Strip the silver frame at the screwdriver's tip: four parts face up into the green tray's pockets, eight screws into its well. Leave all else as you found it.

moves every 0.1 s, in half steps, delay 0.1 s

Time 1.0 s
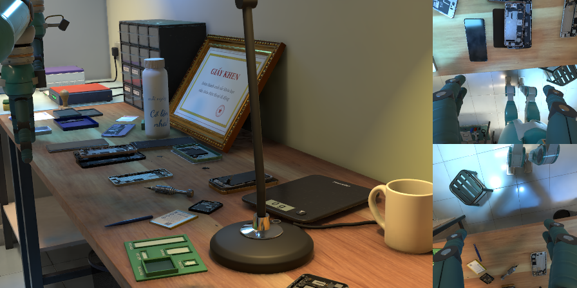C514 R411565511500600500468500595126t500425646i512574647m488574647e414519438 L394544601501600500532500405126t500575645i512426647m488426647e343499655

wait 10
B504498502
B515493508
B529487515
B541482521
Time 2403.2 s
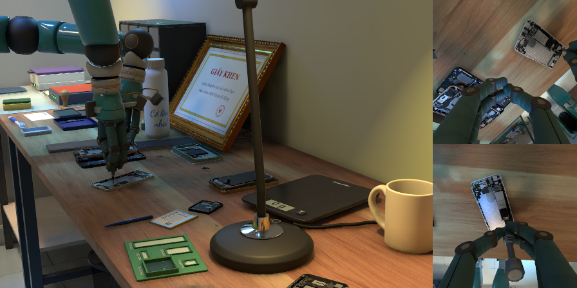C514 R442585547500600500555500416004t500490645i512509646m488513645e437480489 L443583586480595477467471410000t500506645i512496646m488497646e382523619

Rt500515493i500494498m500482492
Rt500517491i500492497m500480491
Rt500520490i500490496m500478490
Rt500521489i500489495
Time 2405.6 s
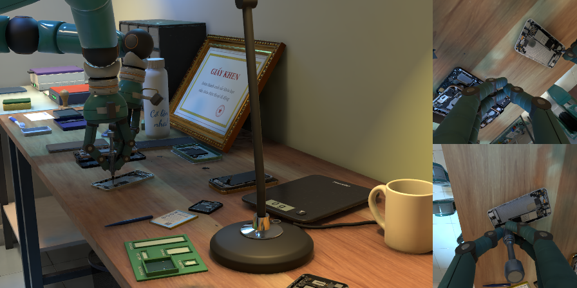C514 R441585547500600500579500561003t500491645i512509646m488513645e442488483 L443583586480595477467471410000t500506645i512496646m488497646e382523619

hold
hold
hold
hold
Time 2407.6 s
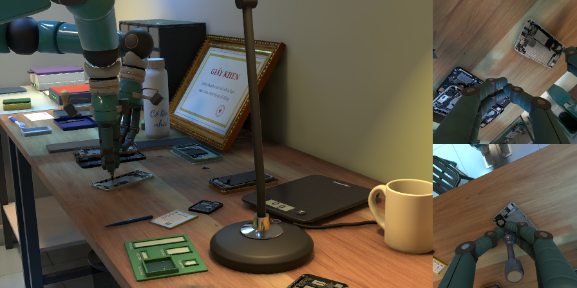C514 R441585546500600500467500594003t500491645i512509646m488513645e444492479 L443582586480595477467471410000t500506645i512496646m488497646e382523619

R504504497500394500500
R502504498498402500500e503510495
R502504500498438500500
R502504500500474500500
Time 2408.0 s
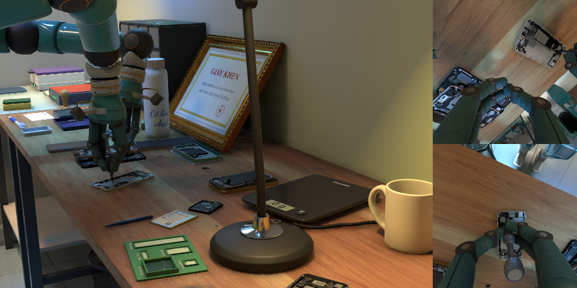C514 R442585545500600500417500556003t500491645i512509646m488513645e445494478 L443582586480595477467471410000t500506645i512496646m488497646e382523619

R500504500500494500500
hold
hold
hold
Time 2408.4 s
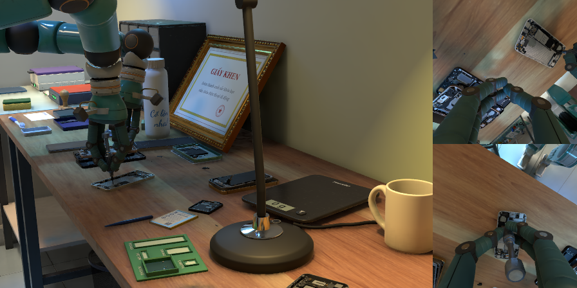C514 R442585546500600500415500553003t500491645i512509646m488513645e445494478 L442583586480595477467471410000t500506645i512496646m488497646e382523619

hold
hold
hold
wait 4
R500500498
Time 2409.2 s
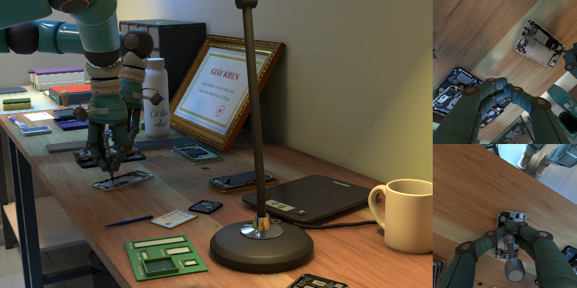C514 R442585546500600500415500553003t500491645i512509646m488513645e445494478 L442583586480595477467471410000t500506645i512496646m488497646e382523619

R500496498
hold
R502496500t500515493i500495498m500481492
R502500498t500514493m500482492
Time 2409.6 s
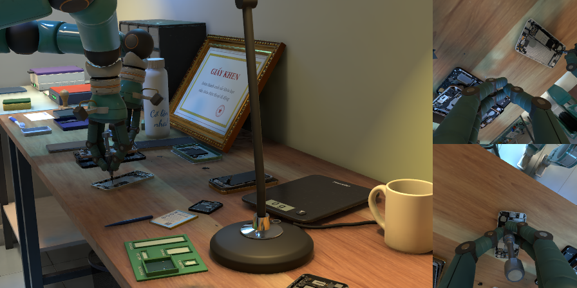C514 R442585545500600500415500553003t500491645i512509646m488513645e445494478 L443583586480595477467471410000t500506645i512496646m488497646e382523619

R500502500
R500504500i500495498
R500504500
R500504500
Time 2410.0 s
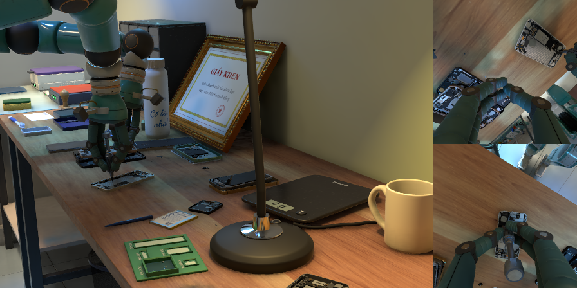C514 R442585545500600500415500553004t500490645i512509646m488513645e445494478 L443583586480595477467471410000t500506645i512496646m488497646e382523619

R500506500
Rt500516492i500493497m500480491
Rt500519490i500492496m500479490
Rt500521489i500490496m500477489
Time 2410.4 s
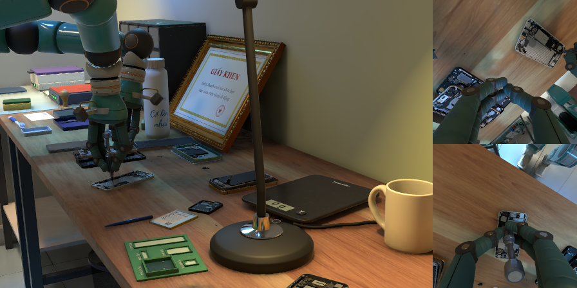C514 R442585545500600500415500553003t500491645i512509646m488513645e445495478 L442583586480595477467471410000t500506645i512496646m488497646e382523619

hold
hold
hold
hold
hold
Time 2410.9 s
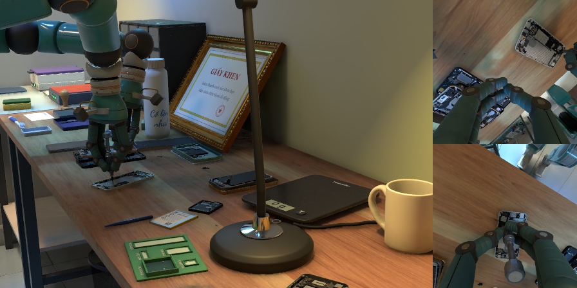C514 R442585545500600500415500553003t500491645i512509646m488513645e445495478 L442583586480595477467471410000t500506645i512496646m488497646e382523619

hold
hold
hold
hold
hold
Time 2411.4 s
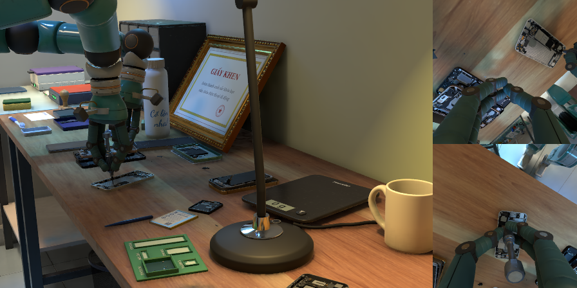C514 R442585545500600500415500553003t500491645i512509646m488513645e445495478 L442583586480595477467471410000t500506645i512496646m488497646e382523619

hold
R500500498
R500496498
R500496500
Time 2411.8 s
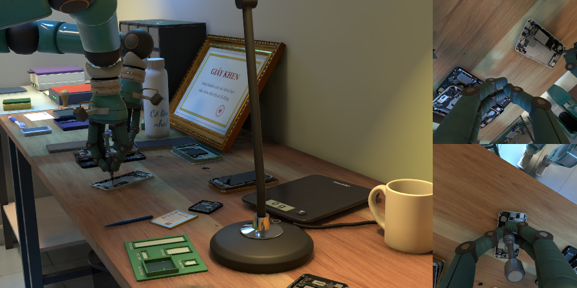C514 R442585545500600500415500553003t500491645i512509646m488513645e445494478 L442583586480595477467471410000t500506645i512496646m488497646e382523619

R498496500t500515492i500495498m500481491
R498500500t500514493m500482492
R500502500
R500504500
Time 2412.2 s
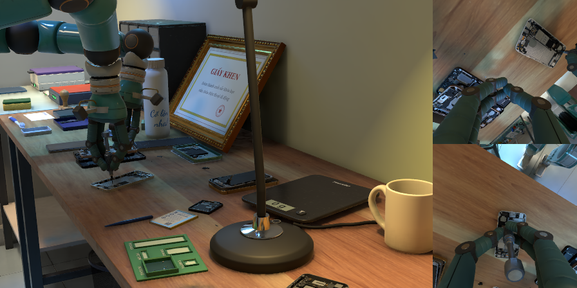C514 R442585545500600500415500553004t500490645i512509646m488513645e445494478 L443583586480595477467471410000t500506645i512496646m488497646e382523619

R500504500
R500504500
R500504500
Rt500515493m500481492
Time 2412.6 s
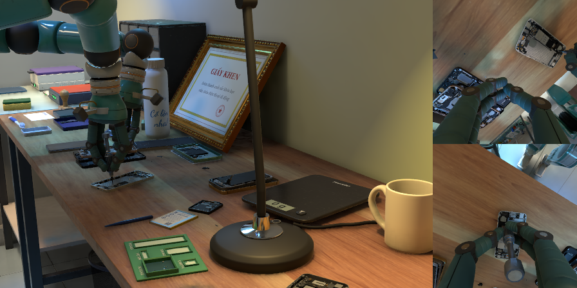C514 R442585545500600500415500553004t500490645i512509646m488513645e445495478 L442583586480595477467471410000t500506645i512496646m488497646e382523619

Rt500517491i500493497m500480490
Rt500520489i500491496m500478489
Ri500490496m500477489
hold
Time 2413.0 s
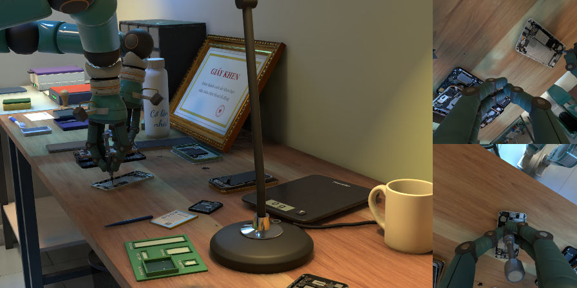C514 R442585545500600500415500553003t500491645i512509646m488513645e445495478 L442583586480595477467471410000t500506645i512496646m488497646e382523619

Rt500520489
hold
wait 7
R500500498
R500496498
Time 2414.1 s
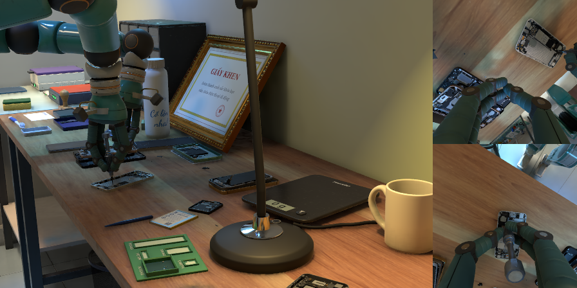C514 R442585545500600500415500553003t500491645i512509646m488513645e445495478 L442583586480595477467471410000t500506645i512496646m488497646e382523619

R500496500t500518491i500492497m500479490
Rt500514493i500496498m500482492
R500500500
R500502500
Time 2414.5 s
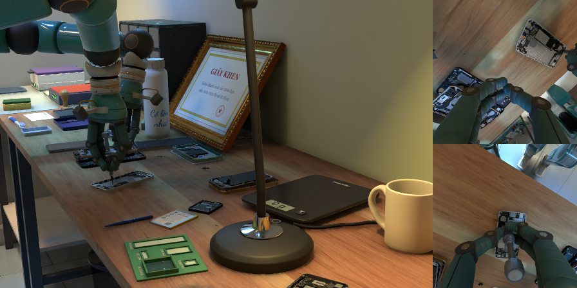C514 R442585545500600500415500553004t500491645i512509646m488513645e445494477 L443583586480595477467471410000t500506645i512496646m488497646e382523619

R500504500
R500506500
hold
R500504500t500515493i500494499m500481492
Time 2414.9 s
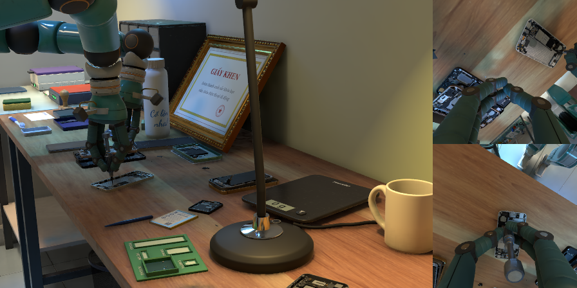C514 R442585545500600500415500553004t500490645i512509646m488513645e445495478 L443583586480595477467471410000t500506645i512496646m488497646e382523619

Rt500517491i500493497m500480490
R500506498t500520490i500491497m500478490
Rt500521489i500490496m500477489
hold
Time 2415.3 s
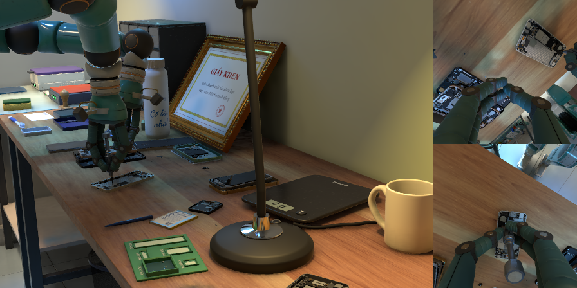C514 R442585545500600500415500553003t500491645i512509646m488513645e445495477 L442583586480595477467471410000t500506645i512496646m488497646e382523619

hold
hold
hold
hold
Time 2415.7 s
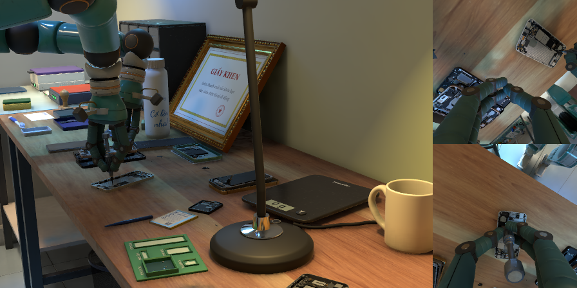C514 R442585545500600500415500553003t500491645i512509646m488513645e445495477 L442583586480595477467471410000t500506645i512496646m488497646e382523619

hold
hold
hold
hold
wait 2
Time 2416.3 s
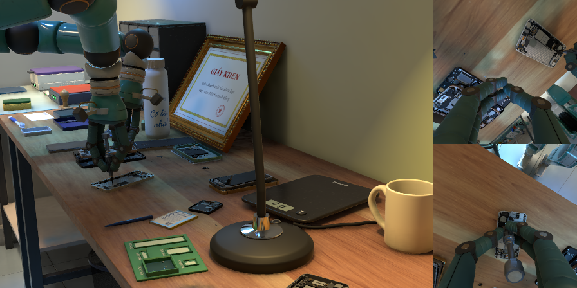C514 R442585545500600500415500553003t500491645i512509646m488513645e445495477 L442583586480595477467471410000t500506645i512496646m488497646e382523619

R500500500
R500494500
R500494498
Rt500515493i500495498m500481492
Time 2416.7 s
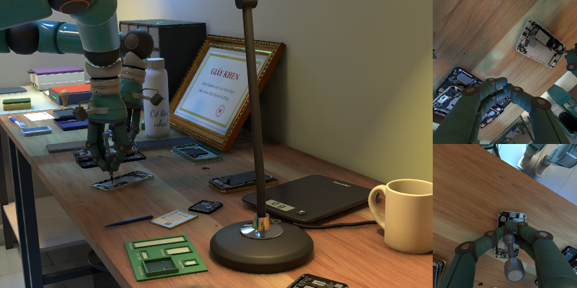C514 R442585545500600500415500553003t500491645i512509646m488513645e445495477 L443583586480595477467471410000t500506645i512496646m488497646e382523619

R500502498t500514493i500496498m500482492
hold
R500504500
R500504500
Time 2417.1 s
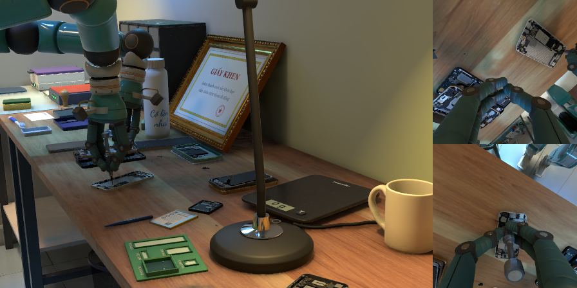C514 R442585545500600500415500553004t500490645i512509646m488513645e445495477 L443583586480595477467471410000t500506645i512496646m488497646e382523619

R500504500e498496502
R500504500
Rt500515492i500494498
Rt500517491i500493497m500480490
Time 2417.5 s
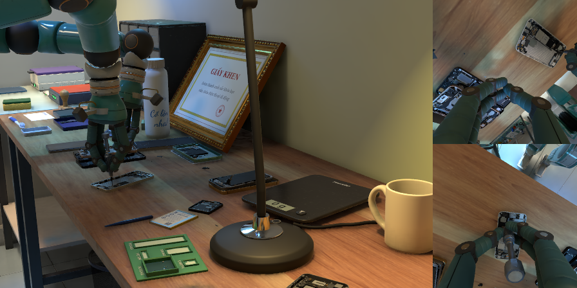C514 R442585545500600500416500553004t500491645i512509646m488513645e445494478 L442583586480595477467471410000t500506645i512496646m488497646e382523619

Rt500519490i500491497m500478490
Rt500520489i500490496m500477489
hold
hold
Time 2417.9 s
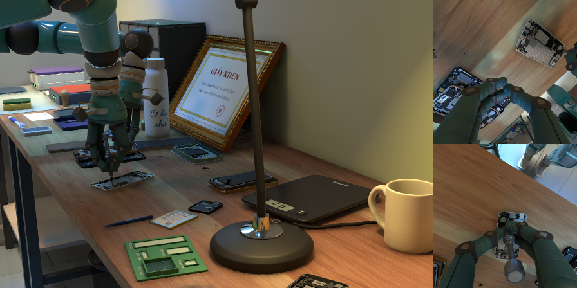C514 R442585545500600500416500553003t500491645i512509646m488513645e445494478 L442583586480595477467471410000t500506645i512496646m488497646e382523619

hold
hold
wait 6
R500500500
R500496500
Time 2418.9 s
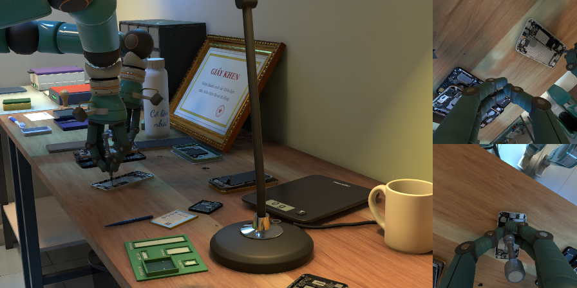C514 R442585545500600500416500553003t500491645i512509646m488513645e445494478 L442583586480595477467471410000t500506645i512496646m488497646e382523619

R502496500
Rt500515493i500495498m500481491
Rt500514494i500496499m500482492
R500502500
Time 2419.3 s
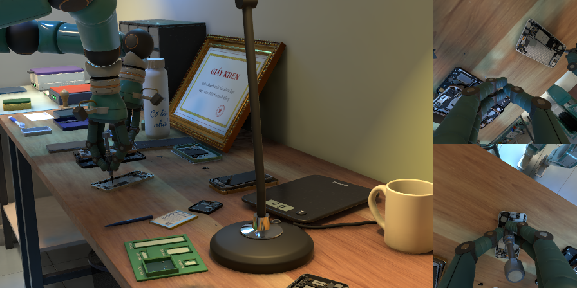C514 R442585545500600500415500553004t500490645i512509646m488513645e445494477 L443583586480595477467471410000t500506645i512496646m488497646e382523619

R500504500
R500504500
R500504500
R500506500
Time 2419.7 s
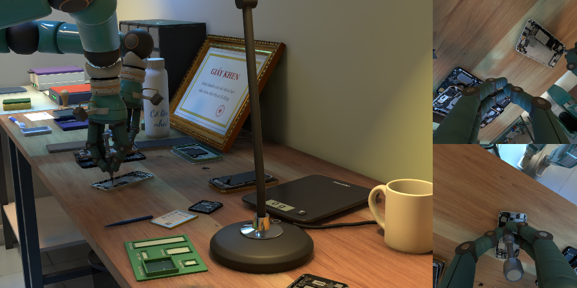C514 R442585545500600500415500553004t500490645i512509646m488513645e445494477 L443583586480595477467471410000t500506645i512496646m488497646e382523619

Rt500516493i500494498m500481492
Rt500518491i500493497m500480491
Rt500520489i500491496m500478489
Rt500521489i500490496m500477489
hold
